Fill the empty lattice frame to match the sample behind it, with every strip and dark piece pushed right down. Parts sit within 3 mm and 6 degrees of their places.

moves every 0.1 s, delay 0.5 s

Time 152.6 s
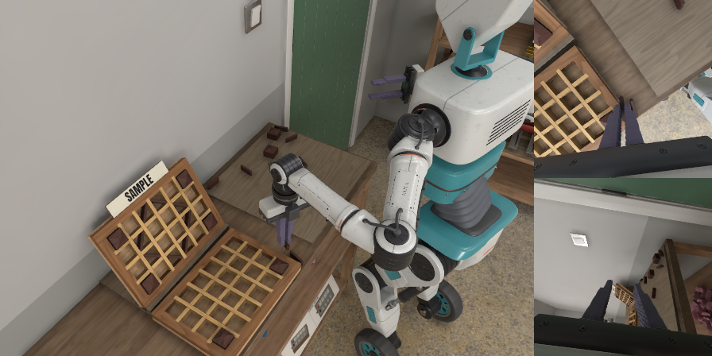C543 R592718598403500475500600501045e726729587 L514749452500600501587499548008e569686401

L488509476499506501500
L493510486499503500500
L497507494500502500500
hold
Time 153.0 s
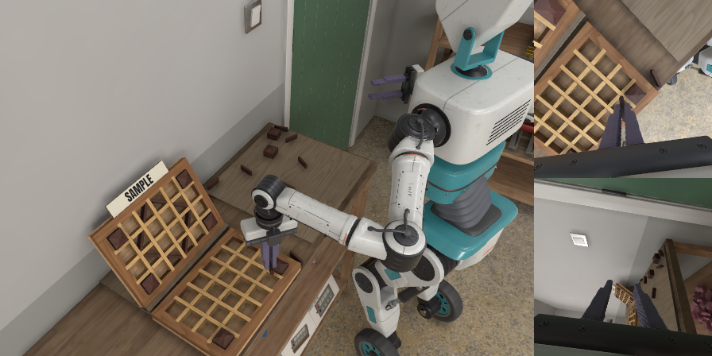C543 R592718598403500475500600500045e726729587 L504748432501600501595499532008e572685400

hold
hold
hold
L500502501
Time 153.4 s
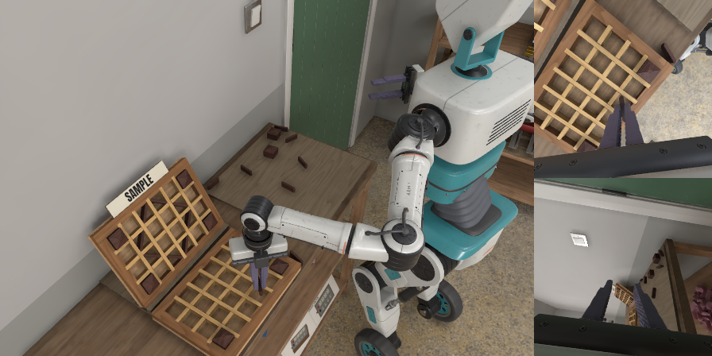C543 R592718598403500475500600501045e726729587 L498752420501600500597499522008e571685401

L500505501
L500506501
L500506500
L500505500
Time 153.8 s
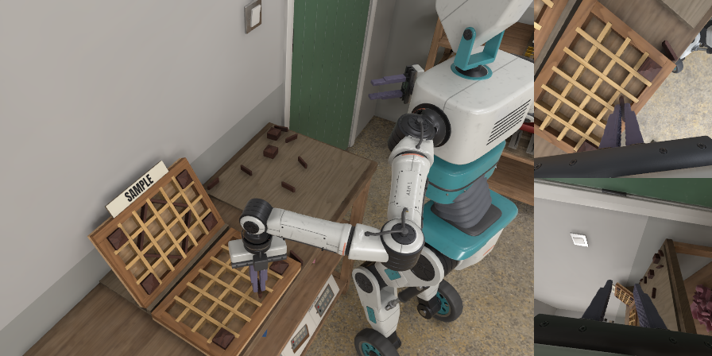C543 R592718598403500475500600501045e726729587 L498752420500600500598500521008e571685401

L500504500
L500504500
L500505500
L500506500e500505501
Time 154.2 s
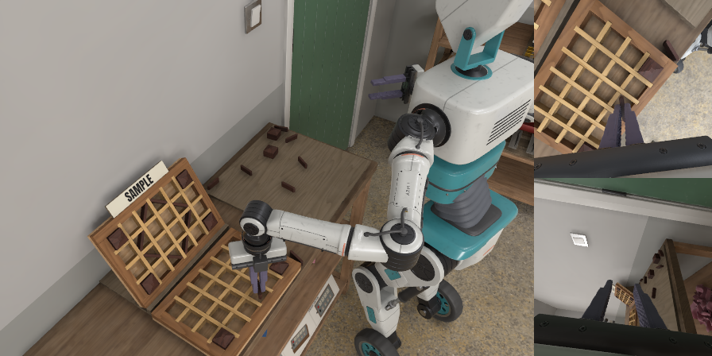C543 R592718598403500475500600501045e726729587 L498754420500600500598500521008e571685401

L500506500
L500506500
L500505500
hold
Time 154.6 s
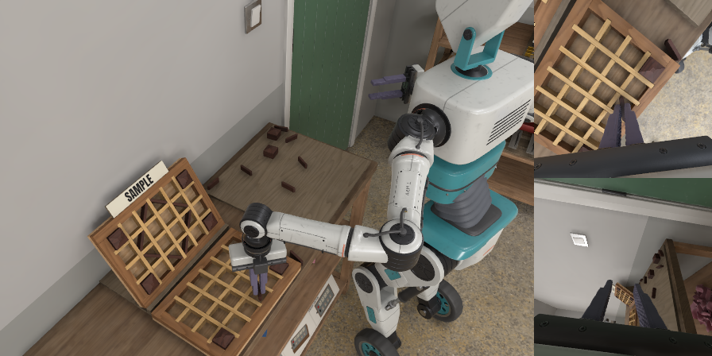C543 R592718598403500475500600501045e726729587 L498756420500600500598500521008e571685401

L500501500
hold
hold
hold
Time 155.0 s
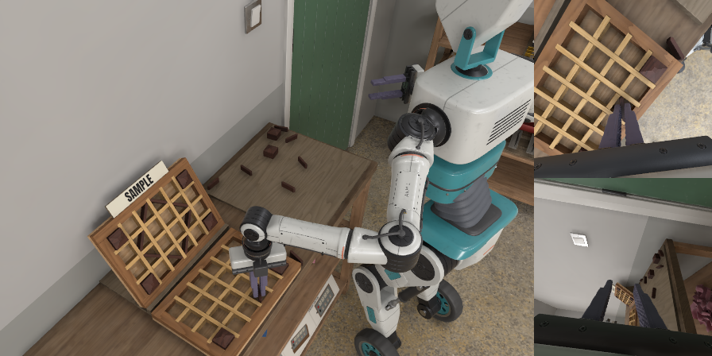C543 R592718598403500475500600501045e726729587 L498759420500600500598499521008e571687401

L500500500500500500510
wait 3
L500498500500500500482
L500495500
L500495500
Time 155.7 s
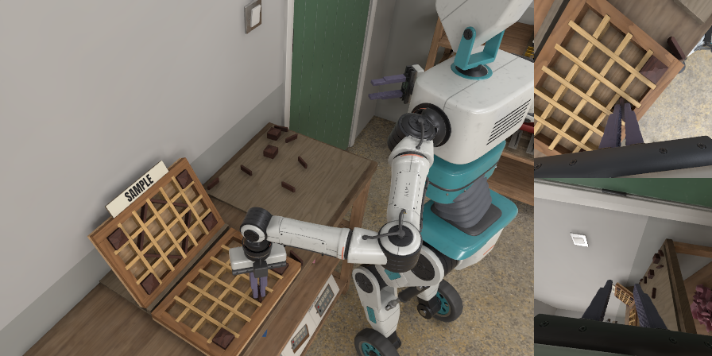C543 R592718598403500475500600501045e726729587 L498759420500600500598500521008e571687401

L500500500
L500505500
L500507500
L500505500
